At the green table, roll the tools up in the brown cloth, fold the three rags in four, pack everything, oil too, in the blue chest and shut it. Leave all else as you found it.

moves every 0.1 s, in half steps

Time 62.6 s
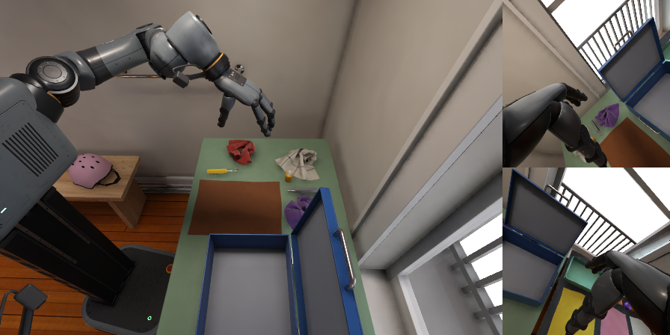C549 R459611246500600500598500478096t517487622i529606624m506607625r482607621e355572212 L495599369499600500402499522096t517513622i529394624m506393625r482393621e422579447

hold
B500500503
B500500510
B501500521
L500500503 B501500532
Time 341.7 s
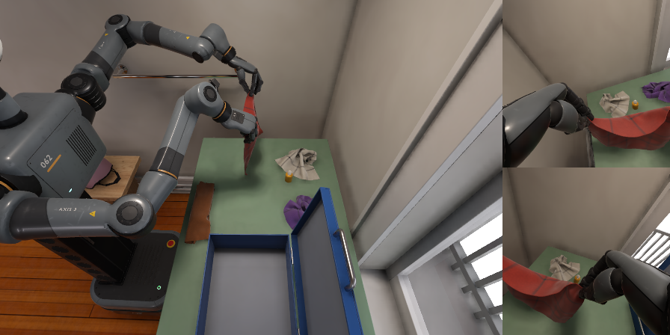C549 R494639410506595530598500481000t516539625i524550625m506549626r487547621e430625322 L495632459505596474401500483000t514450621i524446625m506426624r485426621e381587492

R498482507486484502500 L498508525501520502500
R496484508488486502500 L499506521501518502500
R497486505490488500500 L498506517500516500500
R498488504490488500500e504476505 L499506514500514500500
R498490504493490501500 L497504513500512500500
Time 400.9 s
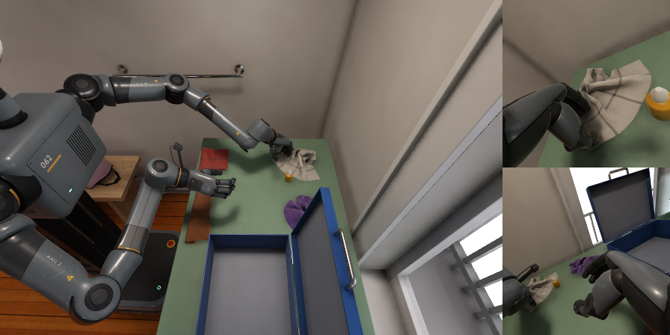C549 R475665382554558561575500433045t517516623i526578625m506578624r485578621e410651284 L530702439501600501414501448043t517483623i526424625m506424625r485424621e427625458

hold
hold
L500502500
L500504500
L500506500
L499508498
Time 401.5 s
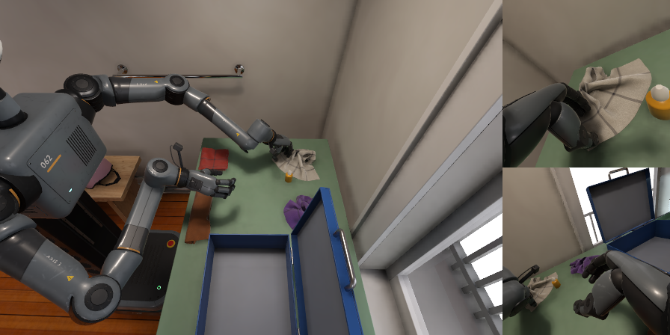C549 R475665382554558561575500433045t517516623i526578625m506578624r485578621e410651284 L530703439501600501414502448043t517483623i526424625m506424625r485424621e427626458

L499508498
L500508500
L500508500
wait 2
L500510503
hold
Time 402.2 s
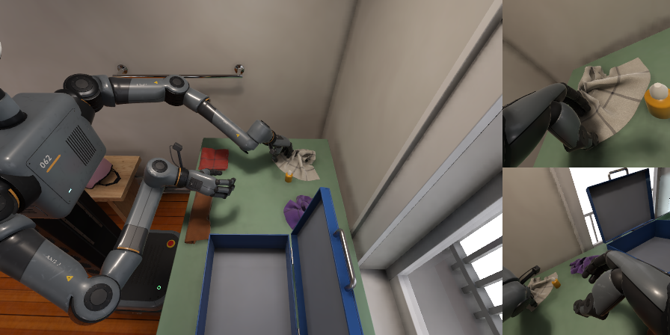C549 R474665382554558561575500433045t517516623i526578625m506578624r485578621e410651284 L530703439501600500414501449043t516483623i526424625m506424625r485424621e427627457

Lt501499501
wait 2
Lt501499500
Lt501494500i499506500m500506500r500505500
L501510502
L503510503i499507500m500506500r500505500
L504510505t500494500i499507500m500506500r500505500
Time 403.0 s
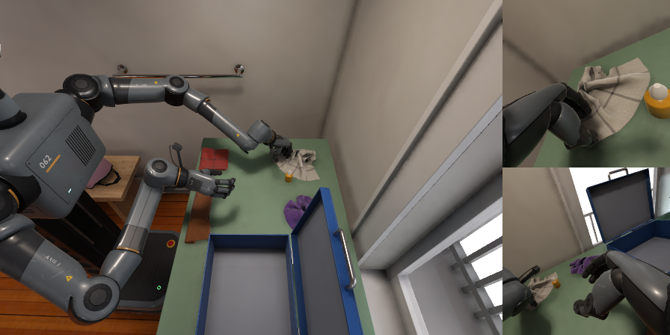C549 R474665382554558561575500433045t517516623i526578625m506578624r485578621e410651284 L530703439501600500414501449034t517480624i526430625m506430625r485429621e427627457

L504510505t500494499i499507499m500506499r500505500
L504510505t500493499i499507499m500506499r500505500
L504510505t501493500i499506500m500506500r500505500
L504508505r500505500
L503510503t501495500i500505500m500505500r500505500
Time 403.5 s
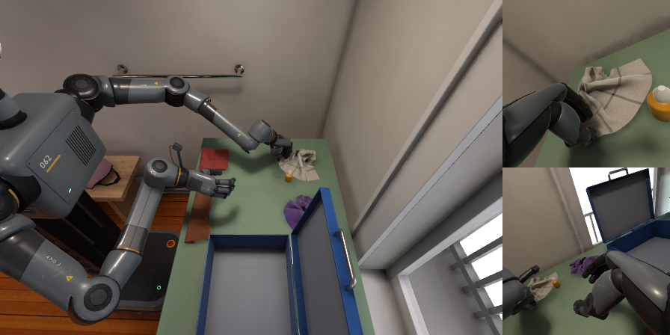C549 R474665382554558561575500433045t517516623i526578625m506578624r485578621e410651284 L531703440501600500414501449018t516474624i525440625m506439625r486437621e427627456

L503510503t500493500i499506500m500505500r500505500
L503510503t500493500i499506500m500505500r500505500
L504510505t500493500i499506500m500505500r500505500
Lt501492499i499507499m500505500r500505500
Lt501492499m500505499r500505500
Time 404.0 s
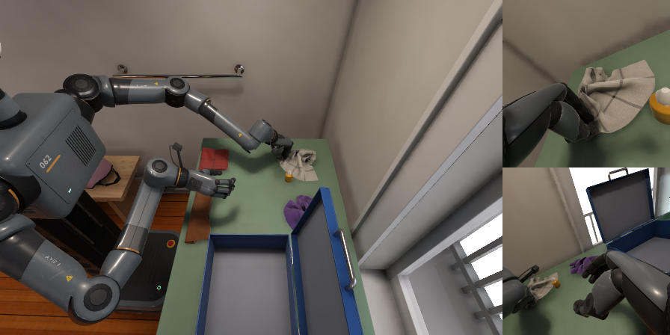C549 R474665382554558561575500433045t517516623i526578625m506578624r485578621e410651284 L532703440501600501414501449003t516467624i524448625m506446625r487444621e428627455

Lt501492500i500504499m500506500r500506500
Lt501495499m500501500r501507500
Lt502487496i499508497m500504498
Lt502479492i499512495m500507496
Lt503477492i499513495
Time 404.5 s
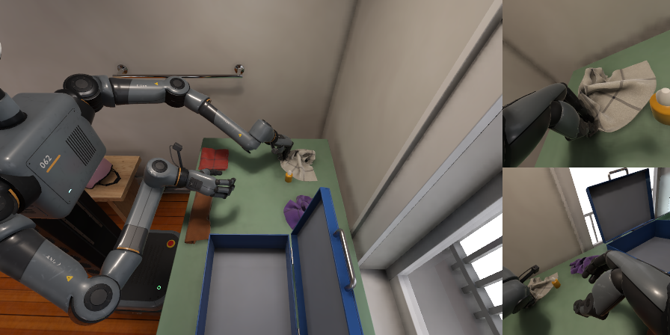C549 R474665382554558561575500433045t517516623i526578625m506578624r485578621e410651284 L532703440502600501414502449000t516464624i524451625m506449625r487453621e428627455

Lm500507497
hold
hold
hold
hold
hold
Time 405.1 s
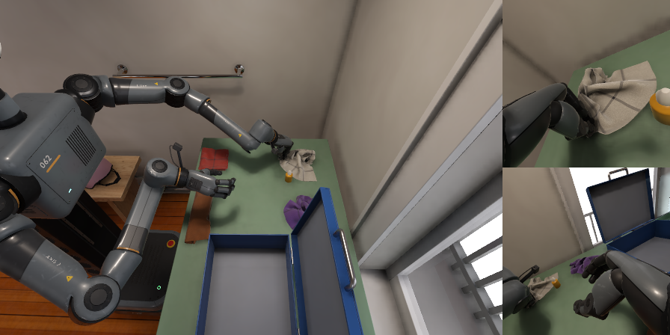C549 R474665382554558561575500433045t517516623i526578625m506578624r485578621e410651284 L532703440502600501414502449000t515463624i523455623m506449625r487453621e428627455

L500502503
L498502504
L498496504
L497486505
L497480505
